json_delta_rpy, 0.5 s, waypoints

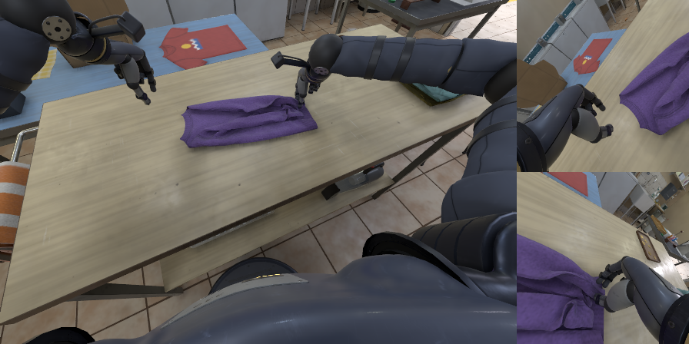R 595 -287 885, 0 1 -100, 94 -34 0, 18, tips 15 30 124, 24 63 126, 6 63 125, -10 40 66, -22 40 59. L 579 131 1002, 0 0 -100, -96 27 0, 18, tips 15 -24 125, 15 -70 126, 7 -44 75, -10 -40 66, -22 -39 60. Base. Head -15 58. Camera 117 -18 1295, 51 -14 -85, -26 -97 0

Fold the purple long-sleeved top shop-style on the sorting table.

{"right": {"position": {"x": -4.1, "y": 3.0, "z": -2.8}, "rotation": {"roll": -0.5, "pitch": 0.1, "yaw": 0.0}, "grip": 0.00, "thumb": {"thumb_x": 0.0, "thumb_y": 8.9, "thumb_z": 0.1}, "index": {"index_x": 0.2, "index_y": -11.6, "index_z": 0.3}, "middle": {"middle_x": 0.0, "middle_y": -9.3, "middle_z": 0.1}, "ring": {"ring_x": -0.1, "ring_y": 0.0, "ring_z": -0.1}, "little": {"little_x": 0.4, "little_y": 0.1, "little_z": -0.4}}, "left": {"position": {"x": 0.1, "y": 0.0, "z": 0.0}, "thumb": {"thumb_x": 0.2, "thumb_y": -0.2, "thumb_z": 0.2}, "index": {"index_x": -0.1, "index_y": 0.1, "index_z": 0.0}, "middle": {"middle_x": 0.0, "middle_y": -0.1, "middle_z": 0.2}, "ring": {"ring_x": 0.0, "ring_y": 0.0, "ring_z": 0.1}, "little": {"little_x": 0.4, "little_y": -0.1, "little_z": -0.2}}}
